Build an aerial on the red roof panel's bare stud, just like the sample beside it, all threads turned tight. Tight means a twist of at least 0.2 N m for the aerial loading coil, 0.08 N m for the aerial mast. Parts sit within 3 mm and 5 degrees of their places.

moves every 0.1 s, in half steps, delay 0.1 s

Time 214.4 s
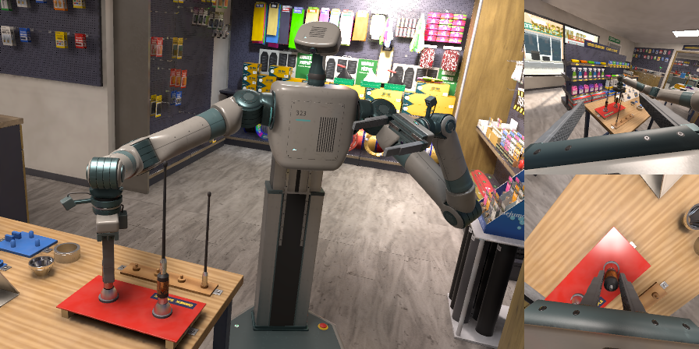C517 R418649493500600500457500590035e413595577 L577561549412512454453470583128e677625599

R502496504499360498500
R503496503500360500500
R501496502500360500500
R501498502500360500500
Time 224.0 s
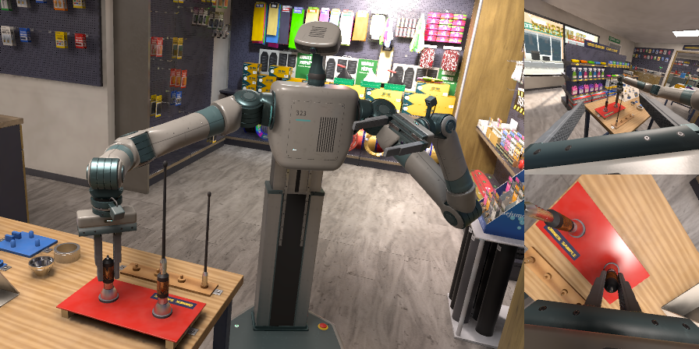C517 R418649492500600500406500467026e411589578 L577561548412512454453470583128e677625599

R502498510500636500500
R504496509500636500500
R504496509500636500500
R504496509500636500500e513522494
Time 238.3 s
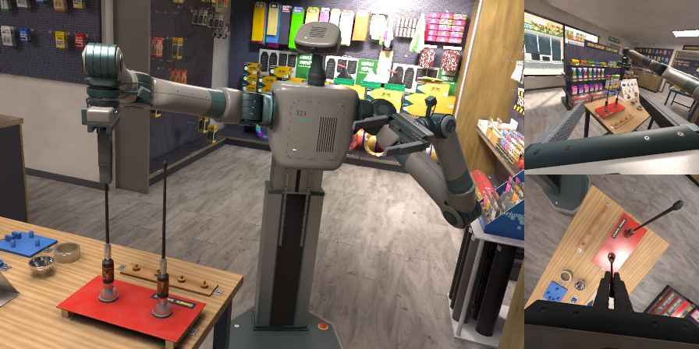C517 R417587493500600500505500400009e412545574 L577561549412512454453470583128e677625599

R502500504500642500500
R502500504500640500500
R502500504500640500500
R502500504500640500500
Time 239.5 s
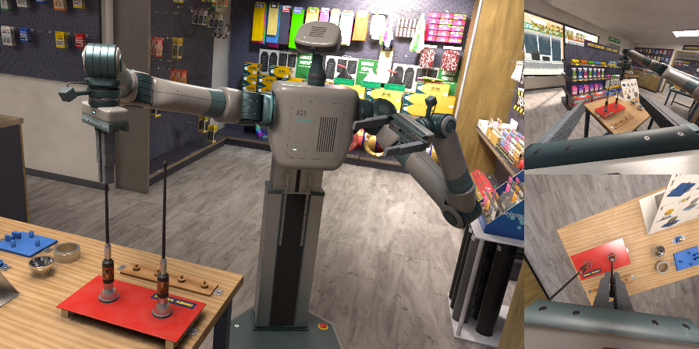C517 R418587493501600500437500578009e411544575 L577561549412512454453470583128e677625599

R502500504501640502500e505496496
R502500504500642500500
R502500504500640500500
R502500504500640500500
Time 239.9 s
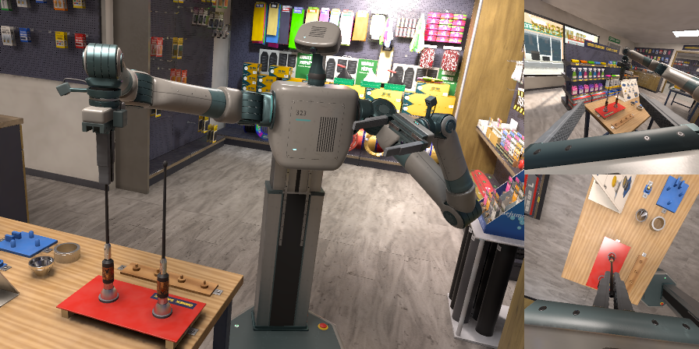C517 R418587493500600500516500599009e411544575 L577561549412512454453470583128e677625599

R502500504500626500500
R502500504500548500500
R502500504500458500510
R502500504500390500500
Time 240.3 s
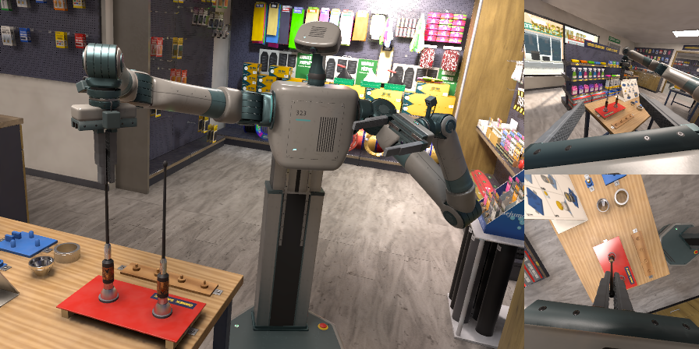C517 R418587493500600500576500565009e411544575 L577561549412512454453470583128e677625599

R502500504500366500500e505496496
R502498504500360500500
R502496504498360501500
R503496501498360501500
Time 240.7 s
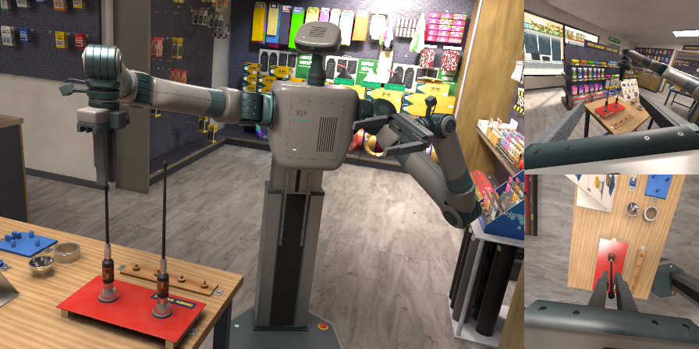C517 R417588493500600500516500599019e411544575 L577561549412512454453470583128e677625599

R503496501498360501500
R503496501500360500500
R502498504500358500500
R502498504500358500500
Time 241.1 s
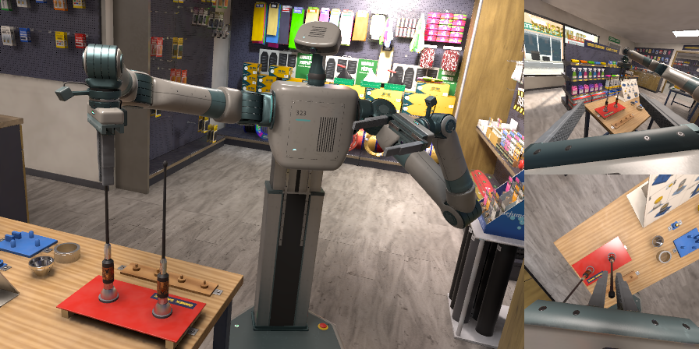C517 R418587493500600500437500578019e411544575 L577561549412512454453470583128e677625599

R502498504500360500500
R502496504500360500500e506496493
R503496503500360500500
R503496503499360498500
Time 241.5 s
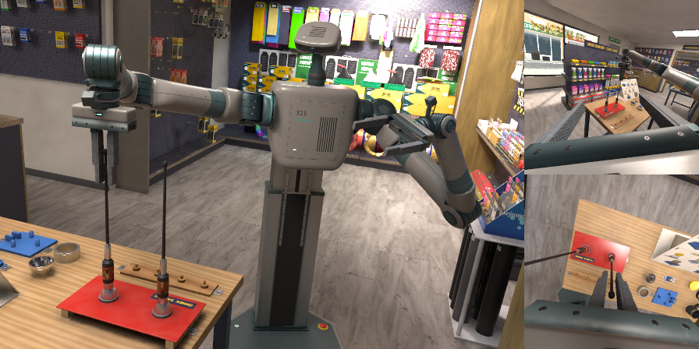C517 R417587493500600500400500505019e411545574 L577561549412512454453470583128e677625599

R502498504499360498500
R502498504500360500500
R502498504498358501500
R503496503498358501500
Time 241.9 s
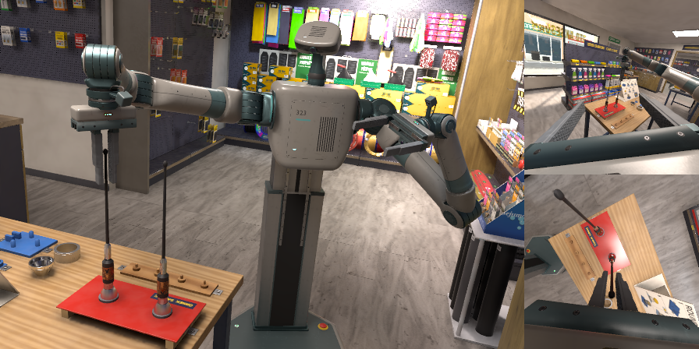C517 R417587493500600500429501430019e411545574 L577561549412512454453470583128e677625599

R502496504500360500500e505492498
R502496504500360500500
R502496504500360500500
R503498501500360500500
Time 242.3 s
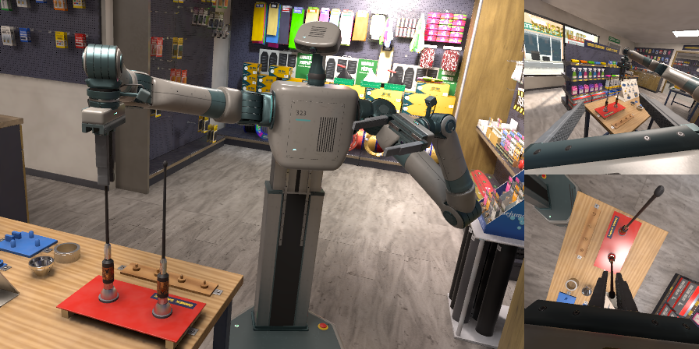C517 R417587493500600500505500400019e411544575 L577561549412512454453470583128e677625599

R501498502500360500500
R501498502500360500500
R502496504500366500500
R503498503500406500500
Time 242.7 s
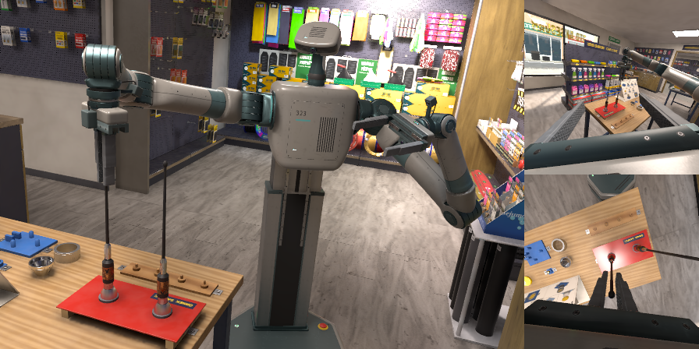C517 R417587493500600500577500437019e411544575 L577561549412512454453470583128e677625599

R503498503500450500500
hold
R502496504
hold
